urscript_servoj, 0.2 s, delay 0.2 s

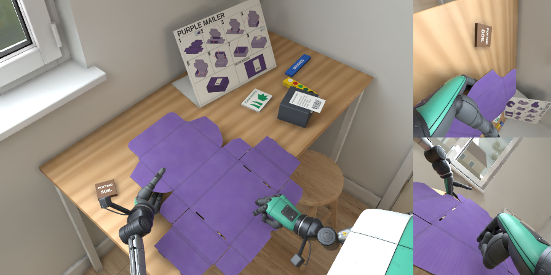R joints 40 72 -75 121 -52 -42 116, 508 -203 28, 65 16 -74, 72 18 67, 0, tips 21 44 80, 17 48 125, 6 44 75, -10 40 66, -22 39 59. L joints 59 10 -44 51 73 -29 109, 752 -15 87, 48 -87 13, -46 -13 88, 96, tips 15 12 123, 21 -103 125, 4 -107 125, -12 -107 122, -28 -104 102. Torso joints 203. Base. Camera 95 283 1014, 55 -40 -73, -59 -81 0
servoj([0.7032, 1.2599, -1.3016, 2.1065, -0.9012, -0.7259, 2.0320]) # right
rq_move(255) # right
set_thumb([0.021, 0.044, 0.080]) # right
set_index([0.017, 0.048, 0.125]) # right
set_middle([0.006, 0.044, 0.075]) # right
set_ring([-0.010, 0.040, 0.066]) # right
set_little([-0.022, 0.039, 0.059]) # right
servoj([1.0326, 0.1802, -0.7592, 0.8955, 1.2733, -0.5067, 1.9034]) # left
rq_move(0) # left
set_thumb([0.015, 0.012, 0.123]) # left
set_index([0.021, -0.103, 0.125]) # left
set_middle([0.004, -0.107, 0.125]) # left
set_ring([-0.012, -0.107, 0.122]) # left
set_little([-0.028, -0.104, 0.102]) # left
set_torso([0.203])
set_base([0.000, 0.000, 0.0000])

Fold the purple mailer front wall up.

servoj([0.8273, 1.0587, -1.2950, 1.8960, -0.7666, -0.6407, 1.9166]) # right
set_index([0.017, 0.049, 0.125]) # right
servoj([1.0320, 0.1780, -0.7586, 0.8898, 1.2777, -0.5055, 1.8960]) # left
set_index([0.022, -0.108, 0.123]) # left
set_middle([0.004, -0.106, 0.126]) # left
set_torso([0.204])
set_base([0.000, 0.000, -0.0003])
